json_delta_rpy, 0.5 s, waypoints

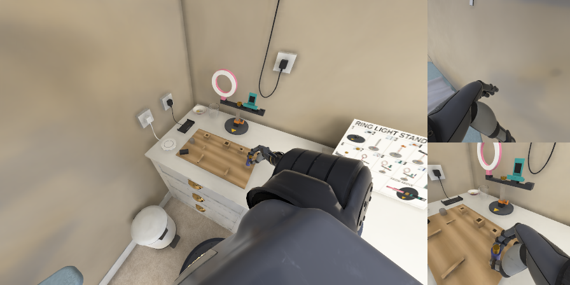R 289 -468 92, 41 33 -85, 64 -77 1, 20, tips 15 26 124, 24 62 126, 6 62 126, -10 40 66, -21 39 60. L 428 501 429, 76 -21 -61, -26 -96 0, 96, tips 15 12 123, 21 -106 124, 4 -106 125, -13 -107 122, -28 -104 102. Base. Head -42 49. Camera 108 -52 703, 48 -43 -76, -67 -74 0

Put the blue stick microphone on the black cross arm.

{"right": {"position": {"x": 0.0, "y": 0.2, "z": 8.6}, "grip": 0.02, "thumb": {"thumb_x": 2.0, "thumb_y": 21.6, "thumb_z": -6.1}, "index": {"index_x": -1.9, "index_y": -9.2, "index_z": -3.4}, "middle": {"middle_x": -1.0, "middle_y": -9.2, "middle_z": -4.5}, "ring": {"ring_x": 0.1, "ring_y": -0.1, "ring_z": -5.4}, "little": {"little_x": 1.4, "little_y": 0.1, "little_z": -5.4}}, "left": {"position": {"x": 0.1, "y": 0.0, "z": -0.1}, "thumb": {"thumb_x": 0.0, "thumb_y": -0.1, "thumb_z": 0.0}}}
